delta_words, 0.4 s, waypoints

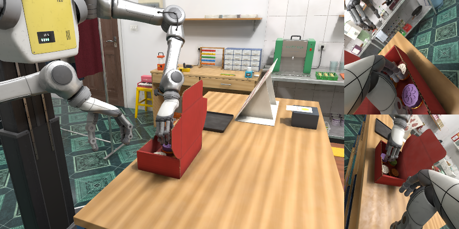R -189 348 698, 9 98 -15, 86 0 51, 71, tips 11 7 134, 25 95 136, 6 94 135, -11 95 131. L -23 455 950, 17 98 -7, 40 -1 92, 67, tips 12 -9 134, 25 -93 135, 6 -93 135, -12 -93 131. Base. Camera 1366, -1 35 94, 100 1 0

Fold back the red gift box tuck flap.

R right 0 open 1t500501500i500500500m500500500r500500500 L left 7 up 64 away 14 ccw 11 tipleft 2 close 12t501494500i500507500m500507500r500506500 B500500500
